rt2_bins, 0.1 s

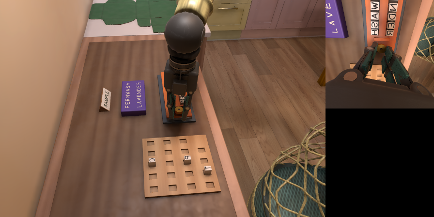R 664 99 59, 0 0 -100, -100 -1 0, 22. Camera 630 606 555, 11 -71 -70, -99 -16 1

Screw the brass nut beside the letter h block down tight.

0 129 128 128 128 128 104 229
